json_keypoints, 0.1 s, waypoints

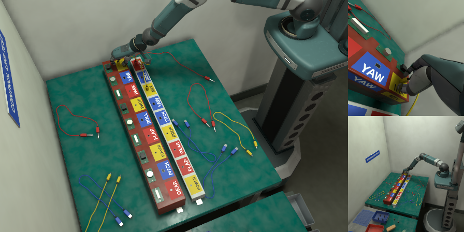R 711 -339 90, 15 -29 -95, 95 -23 22, 14, tips 15 28 124, 15 69 125, 6 43 76. Base. Camera 879 729 1226, -21 -51 -83, -92 38 0
{"arm": {"points": [693.3, -304.5, 203.8, 695.4, -334.9, 86.5, 727.2, -342.5, 93.8], "thumb": [15.0, 27.6, 123.9], "index": [14.9, 69.2, 125.5], "middle": [5.9, 43.1, 75.9]}, "base": [0.0, 0.0, 0.000]}

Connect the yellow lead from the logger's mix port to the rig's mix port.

{"arm": {"points": [694.2, -303.9, 201.6, 693.3, -334.4, 84.0, 729.7, -343.0, 92.2], "thumb": [16.2, 23.4, 124.7], "index": [15.4, 67.4, 125.8], "middle": [6.0, 43.5, 78.5]}, "base": [0.1, 0.0, 0.001]}
